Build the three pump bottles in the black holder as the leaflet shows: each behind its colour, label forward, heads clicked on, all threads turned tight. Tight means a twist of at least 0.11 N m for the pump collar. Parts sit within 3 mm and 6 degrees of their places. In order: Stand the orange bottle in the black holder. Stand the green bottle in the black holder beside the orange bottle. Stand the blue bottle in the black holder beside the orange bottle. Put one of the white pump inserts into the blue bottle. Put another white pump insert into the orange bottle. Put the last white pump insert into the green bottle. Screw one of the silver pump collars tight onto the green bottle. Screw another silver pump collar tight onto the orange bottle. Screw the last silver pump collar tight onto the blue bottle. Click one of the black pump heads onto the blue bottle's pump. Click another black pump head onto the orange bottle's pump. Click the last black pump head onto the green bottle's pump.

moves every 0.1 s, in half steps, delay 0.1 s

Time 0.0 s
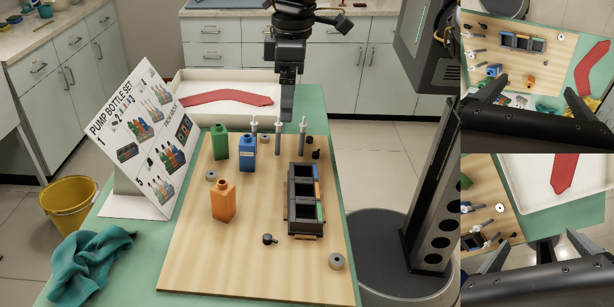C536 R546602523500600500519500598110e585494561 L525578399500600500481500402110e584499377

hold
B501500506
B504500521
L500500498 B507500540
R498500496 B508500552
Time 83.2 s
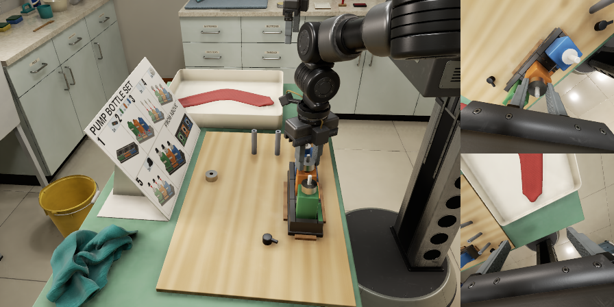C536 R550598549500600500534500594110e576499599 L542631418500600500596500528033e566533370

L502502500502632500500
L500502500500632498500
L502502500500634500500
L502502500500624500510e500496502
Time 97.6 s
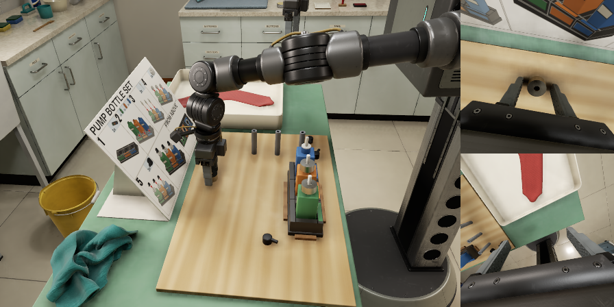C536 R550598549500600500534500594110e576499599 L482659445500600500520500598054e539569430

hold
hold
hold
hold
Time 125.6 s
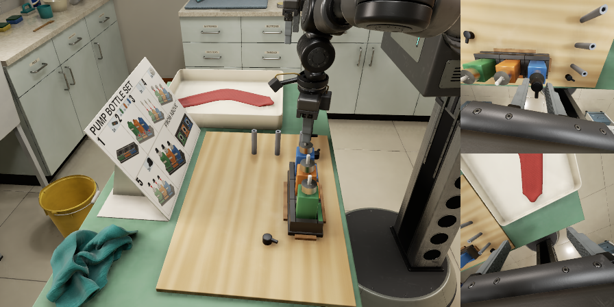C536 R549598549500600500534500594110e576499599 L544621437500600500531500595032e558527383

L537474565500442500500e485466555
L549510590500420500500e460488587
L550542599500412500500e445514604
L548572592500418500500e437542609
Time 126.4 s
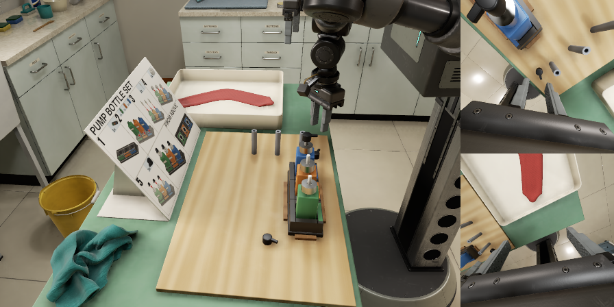C536 R549598549500600500534500594110e576499599 L559635464500600500450501587032e545531412

L507578513500488500500
L502556504500494500500
L502538500
L500520500
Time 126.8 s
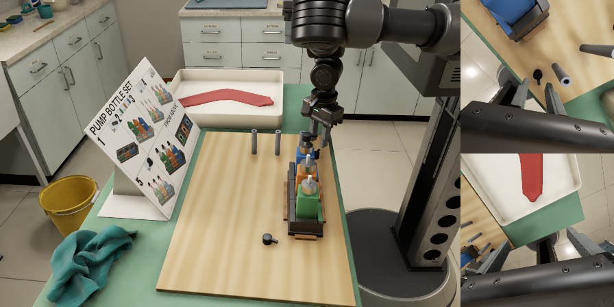C536 R549598549500600500534500594110e576499599 L560649466501600500443501582032e540545419

hold
L500500500
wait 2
L498522500
L498542498
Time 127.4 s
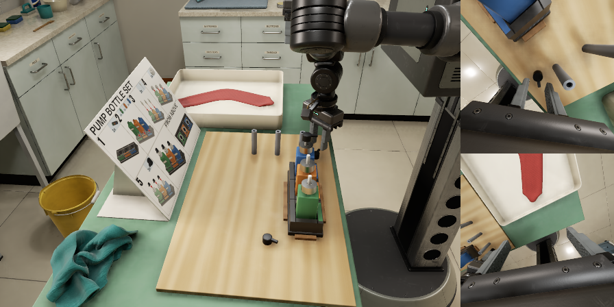C536 R549598549500600500534500594110e576499599 L560650466500600500443500582032e540548419

L500550498
L500538498
L500522502
hold
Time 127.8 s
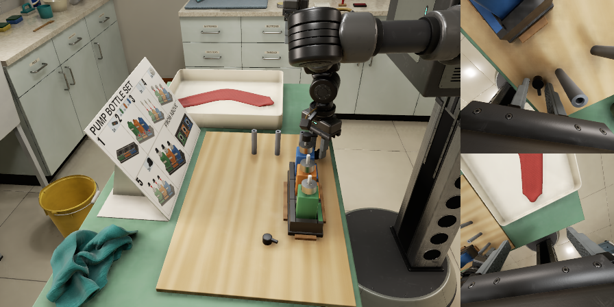C536 R549598549500600500534500594110e576499599 L560658466500600500443500582032e539555419

hold
L500498500500500502468
hold
L500500498500500500500
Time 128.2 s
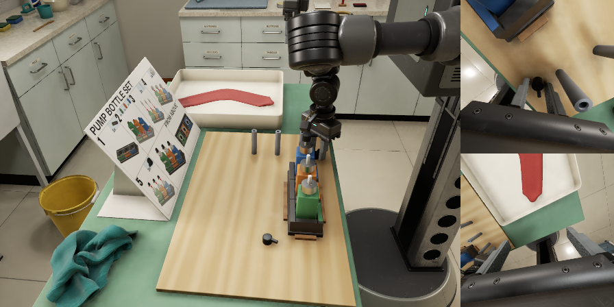C536 R550598549500600500534500594110e576499599 L560659466500600500443500582032e539556420

hold
hold
L500500500
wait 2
L500470498
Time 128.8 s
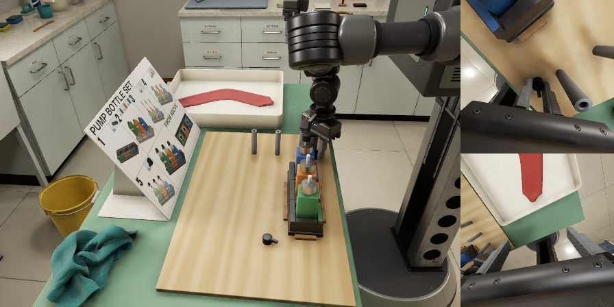C536 R549598549500600500534500594110e576499599 L560659466500600500443500582021e539556419

L498436496500502500500e507436493
L495396490500508500500e516398479
L494376477500516500500e529382462
L487368459500526500500
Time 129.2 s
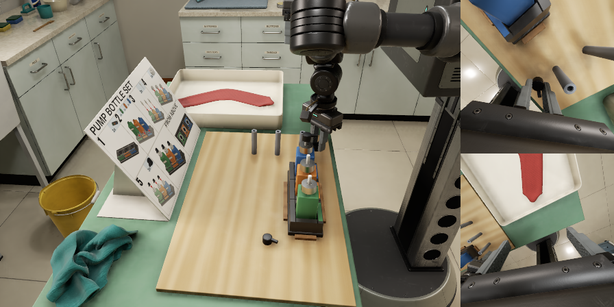C536 R549598549500600500534500594110e576499599 L560649465500600500445500583021e541546418

L481374440500538500500
L473390417500552498500
L466408401498564498500
L462434384498572500500e577466374
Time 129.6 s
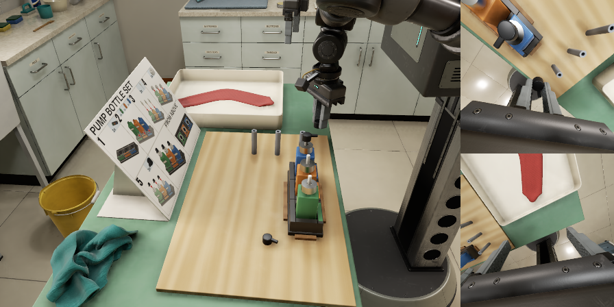C536 R550598549500600500534500594110e576499599 L556624455499600500466499594021e551525401

L458452378500578500500e578486380
L460474382500576500500e569504395
L463488392498570500500e557514417
L469508411498560500500e541520437
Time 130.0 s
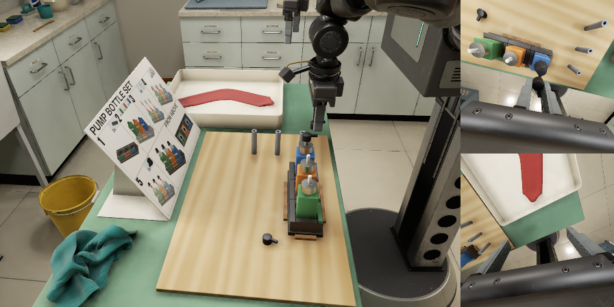C536 R550597549500600500534500594110e576499599 L549614432500600501515499599021e566521377

L476522432498546500500
L485530459498528502500
L492530479500514502500
L497520494
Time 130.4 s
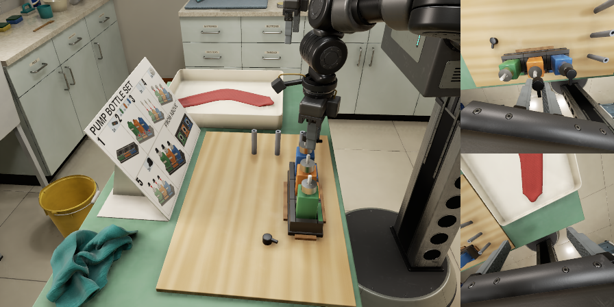C536 R549598549500600500534500594110e576499599 L544617418500600500545500589021e571526368

L500510500500502500500
hold
hold
L500498500
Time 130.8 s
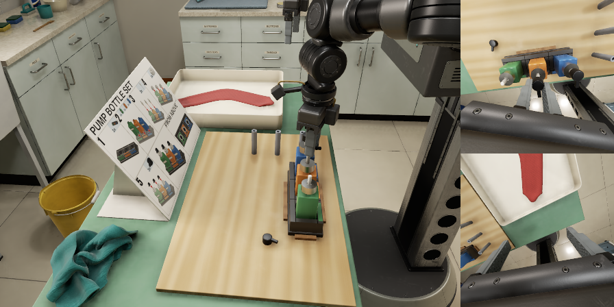C536 R549598549500600500534500594110e576499599 L543619417500600500548500588021e571528367

hold
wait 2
L498498500
hold
hold
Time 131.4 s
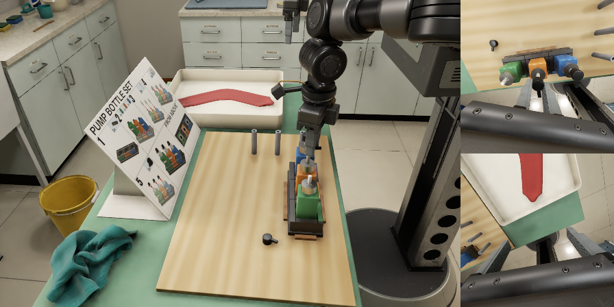C536 R549598549500600500534500594110e576499599 L543619417500600500548500588021e571528367

hold
L502510502
L504520502
L504524502
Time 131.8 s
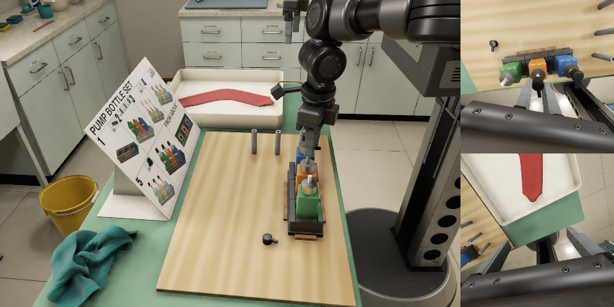C536 R550598549500600500534500594110e576499599 L543620417500600500548500588021e571528367

L502522502
L500522500
L500526500
L502524498
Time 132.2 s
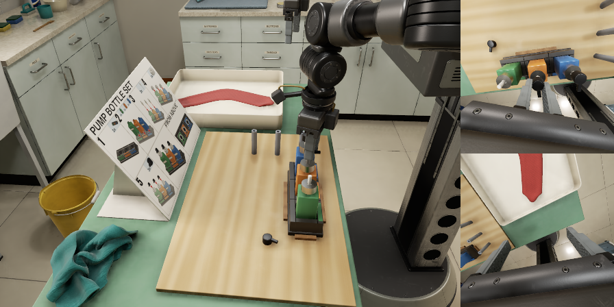C536 R550597549500600500534500594110e576499599 L543623417499600500548501588021e570530368

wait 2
L502516500
hold
L502518500
L502520500
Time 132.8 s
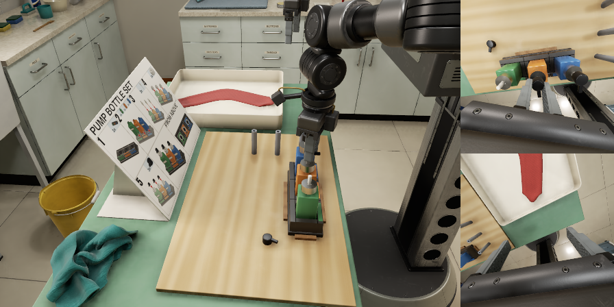C536 R550598549500600500534500594110e576499599 L543623417499600500547501588021e569531368

L502522500
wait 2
L502514498
L502506498
L502502500
L502500500500502498512
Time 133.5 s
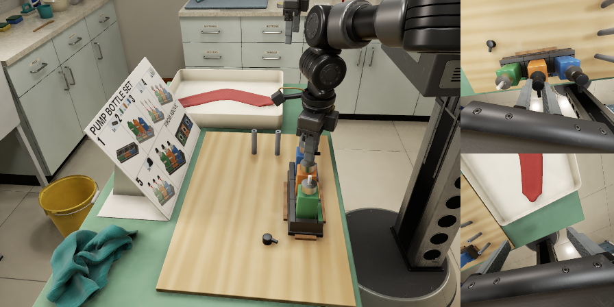C536 R550598549500600500534500594110e576499599 L543623417499600500548501588021e570531367

hold
hold
hold
hold
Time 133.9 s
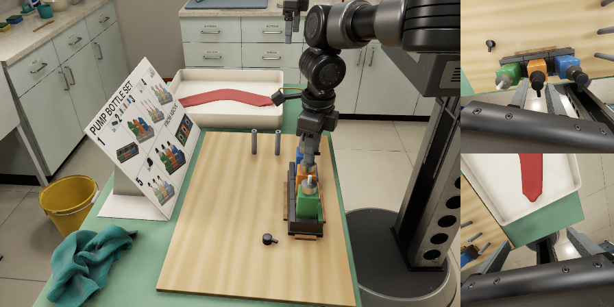C536 R549597549500600500534500594110e576499599 L544624417500600500548500588033e570531367

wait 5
L498474498
L491448489500502500510
L465446461500510500500e527472488
L440470431500518500500e523490484
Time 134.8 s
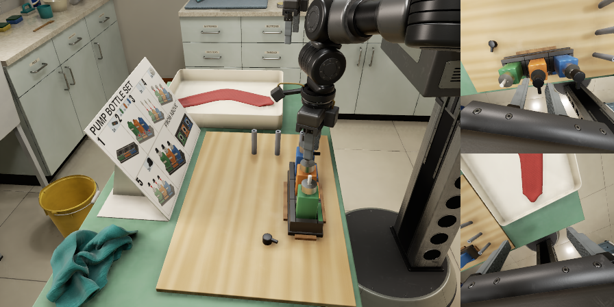C536 R549598549500600500534500594110e576499599 L543619417500600500549500587033e571528367

L419506409500522500500e511512485
L414536404500524500500e497528490
L421566409498522500500
L431584420498520500500
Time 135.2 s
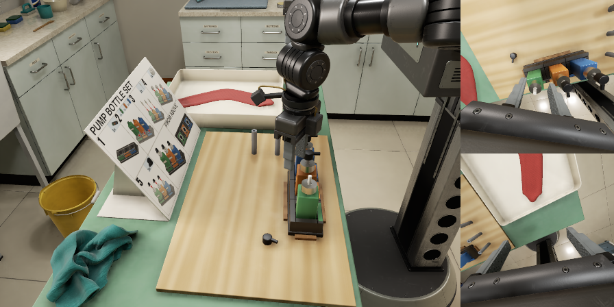C536 R550598549500600500534500594110e576499599 L530618402500600501560499580043e574529364

L447602439498516502500e470574499
L462610457500512502500e474586496
L478604474e480582496
L487588485500504502500
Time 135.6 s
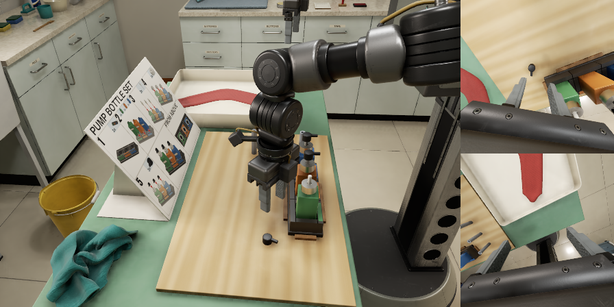C536 R549597549500600500534500594110e576499599 L518636389501600500568499573043e569542364

L495564494
L498542500
L500522502
hold
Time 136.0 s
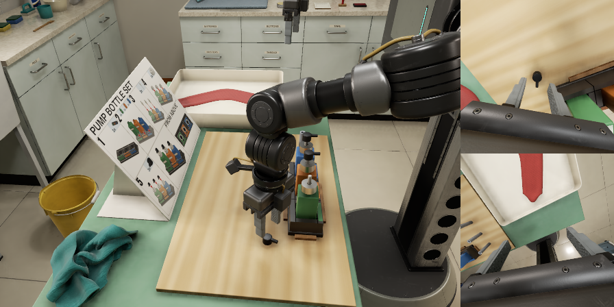C536 R549598549500600500534500594110e576499599 L517649387500600500570500572043e566551365

hold
hold
L500522500
L500542502
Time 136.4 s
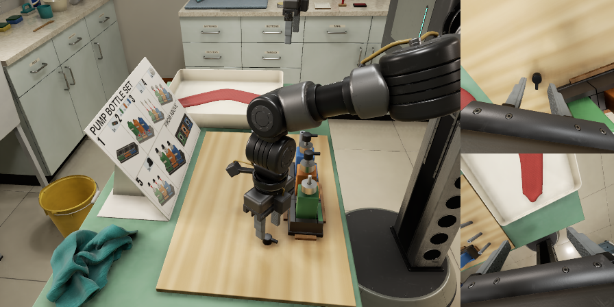C536 R549598549500600500534500594110e576499599 L517651387500600500570500572043e566552365

L500550500
L500538500
L500520500
hold
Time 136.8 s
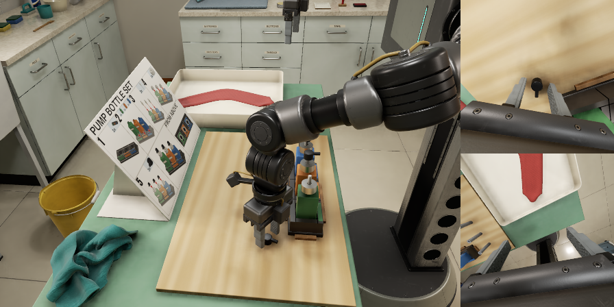C536 R549598549500600500534500594110e576499599 L516658387500600500570500572043e564556366

hold
L500500500500500500460
L500500500500500500460
L500500500500500500460
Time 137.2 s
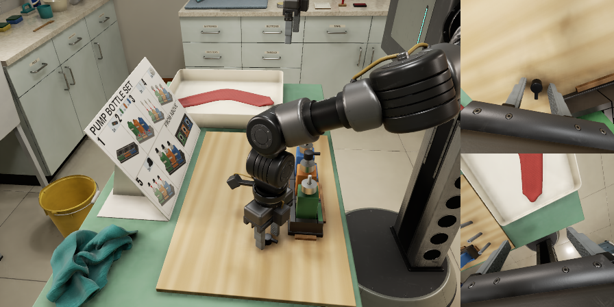C536 R550598549500600500534500594110e576499599 L517659387500600500570500572043e564557366

L500500500500500500466
hold
hold
hold
